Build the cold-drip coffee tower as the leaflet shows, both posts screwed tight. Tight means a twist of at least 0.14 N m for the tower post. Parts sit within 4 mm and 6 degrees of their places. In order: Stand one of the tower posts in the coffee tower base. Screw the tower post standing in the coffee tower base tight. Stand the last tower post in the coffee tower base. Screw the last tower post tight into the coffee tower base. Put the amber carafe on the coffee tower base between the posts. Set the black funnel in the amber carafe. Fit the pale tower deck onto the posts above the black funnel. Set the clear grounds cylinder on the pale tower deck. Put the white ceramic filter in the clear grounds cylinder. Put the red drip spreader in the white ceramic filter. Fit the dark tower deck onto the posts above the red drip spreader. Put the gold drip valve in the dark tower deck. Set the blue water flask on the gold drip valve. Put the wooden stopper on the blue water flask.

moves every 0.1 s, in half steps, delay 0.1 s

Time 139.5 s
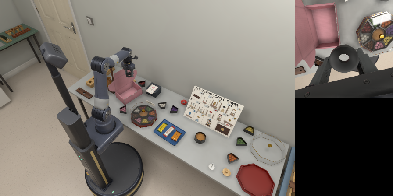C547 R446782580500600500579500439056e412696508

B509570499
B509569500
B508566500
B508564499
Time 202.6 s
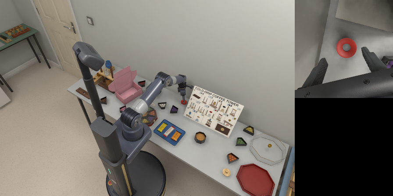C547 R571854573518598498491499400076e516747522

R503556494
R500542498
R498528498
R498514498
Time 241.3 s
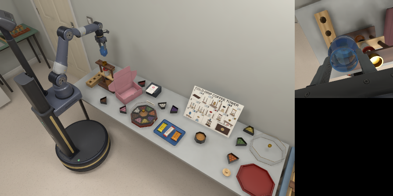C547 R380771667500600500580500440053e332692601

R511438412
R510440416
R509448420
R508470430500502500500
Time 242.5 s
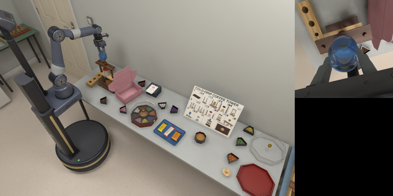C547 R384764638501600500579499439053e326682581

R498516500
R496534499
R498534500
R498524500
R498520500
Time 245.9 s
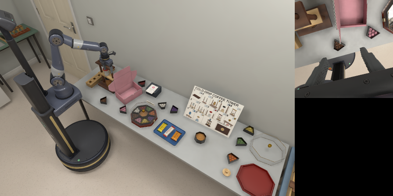C547 R404779588500600500580500440070e332681567

R577538442
R576538444
R567534448
R558530454
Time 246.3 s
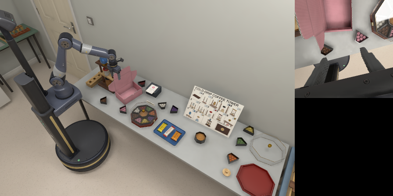C547 R421787575499600499581500441070e347688565

R545522466
R531514477500498498500
R517508485
hold
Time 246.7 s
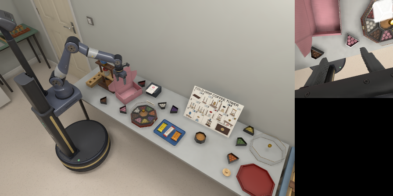C547 R431793567499600500581500442070e357694563

hold
hold
hold
hold
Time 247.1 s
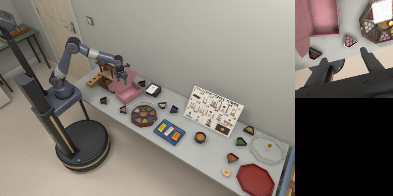C547 R432793566500600500581500442070e357694562

R498500502
hold
R498500502
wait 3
R498498500 B500498500
B499493500
B499488500
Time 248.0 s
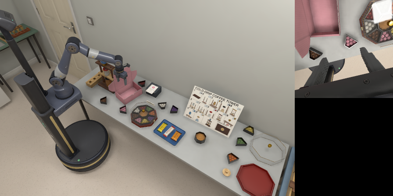C547 R432793567500600500581500442070e358694562

B499484500
B499480500
B498475500
B498471500
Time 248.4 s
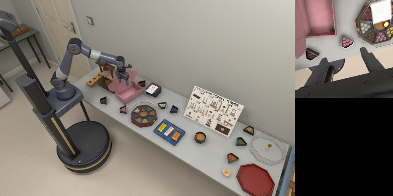C547 R437793562500600500581500442070e363694558

B498466500
B497462500
B497458500
B497454500
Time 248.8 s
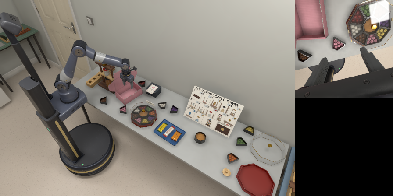C547 R448793553500600500581500442070e373694549

B497451500
B496447499
B496443499
B496441500
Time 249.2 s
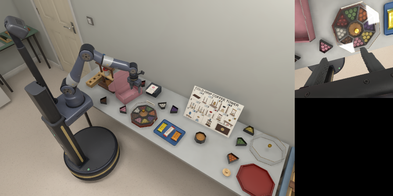C547 R464793540500600500581500442070e390694535

B496438500
B495436500
B495433500
B495431500
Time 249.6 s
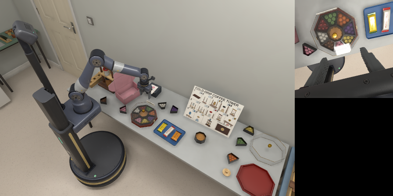C547 R485793522500600500581500442070e410694518

B495429499
B495429500
B495427500
B495426500
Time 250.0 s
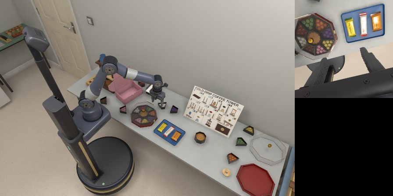C547 R508793503500600500581500442070e434694499

B495424499
B495424500
B494425500
B494424500
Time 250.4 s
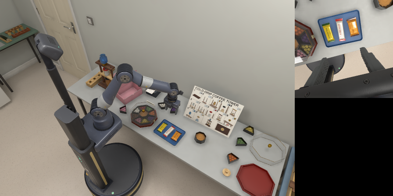C547 R534793482500600500581500442070e459694478

B495426499
B495425500
B495428500
B495430500
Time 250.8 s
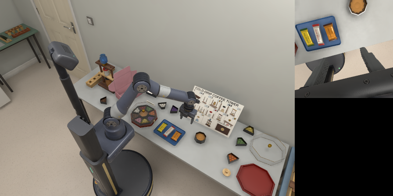C547 R559793460500600500581500442070e484694457

B495430499
B495432500
B495434500
B496436500
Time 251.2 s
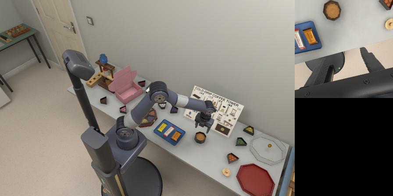C547 R582793441500600500581500441070e507694437

B496439499
B496442500
B496446500
B496450500
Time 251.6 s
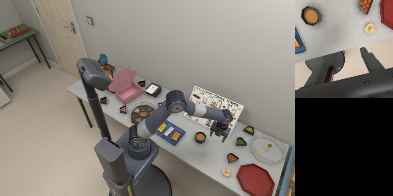C547 R603793423500600500581500441070e528694420

B497452500
B497456500
B497459500
B497464500
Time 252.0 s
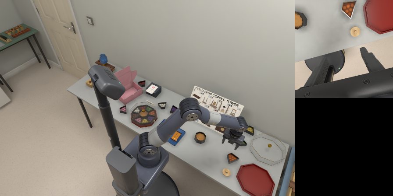C547 R619793410500600500581500441070e544694406

B498468500
B498472499
B498477499
B499481500
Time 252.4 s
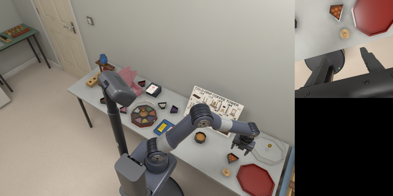C547 R630793401500600500581500441070e555694397

B499486500
B499490500
hold
hold
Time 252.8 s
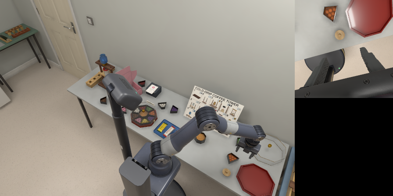C547 R635793396500600500581500441070e560694393

hold
hold
hold
R498524502500500500468
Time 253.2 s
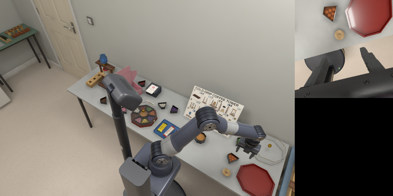C547 R635793396500600500581500441070e560694393

R495554503
R493580503
R493592503
R491602504
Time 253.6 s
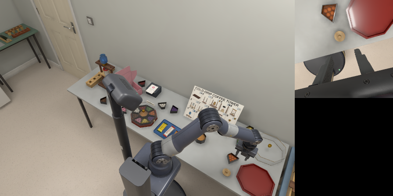C547 R634806397500600500581500441043e564697393

R493604505
R493602505
R491598504
R491586502
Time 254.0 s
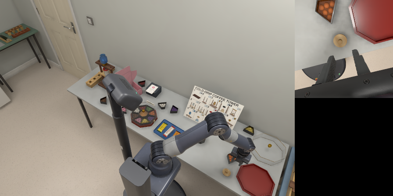C547 R632829398500600500581500441038e574707394

R495570503
R495552503
R496534501
R498516500
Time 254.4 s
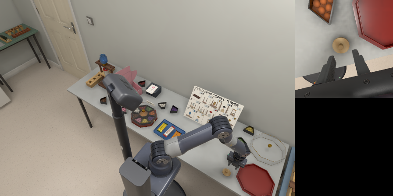C547 R631843399500600500581500441038e581716395

hold
hold
R498498500
R498502500
R492520500
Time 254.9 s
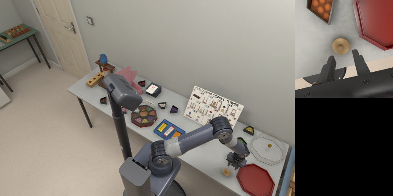C547 R631845399500600500581500441038e582717396

R485540501
R483558503
R484566501
R488562500
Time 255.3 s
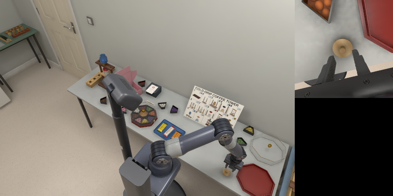C547 R629854399500600500581500441038e585722396

R494554501
R498538500
R498526500
R500512500
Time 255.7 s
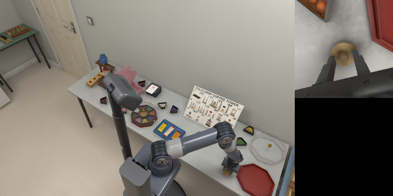C547 R628865399500600500581500441038e589730397

hold
hold
hold
R498498500500500500462
hold
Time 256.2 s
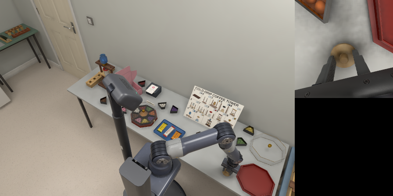C547 R628866399500600500581500441038e590732397

hold
hold
hold
hold
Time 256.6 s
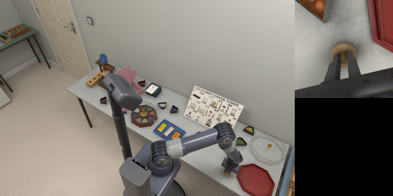C547 R628866399500600500581500441016e590732397

R498484500
R498458500
R498432500
R498410500
R498400502
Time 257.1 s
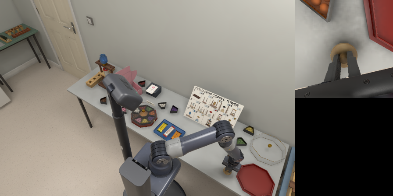C547 R628858399500600500581500441016e587725396

R495396503
R489402512
R479410524
R466424540
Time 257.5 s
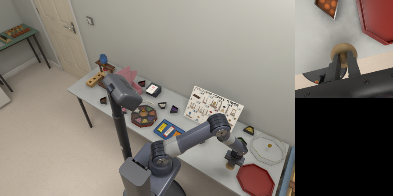C547 R627837400500600500581500441016e576710396

R455436554500502500500
R449444565
R443448572
R441452574
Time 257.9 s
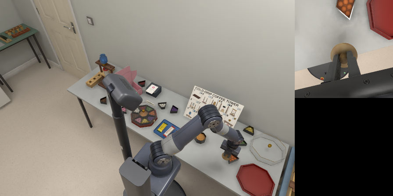C547 R618822411500600499580499441016e564698401

R441450574
R443450572
R441452574
R441452574
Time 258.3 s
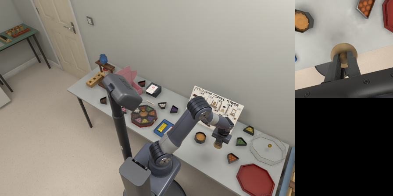C547 R605811427500600499580499441016e551690407

R441450574
R443448574
R443452572502502500500
R443450574
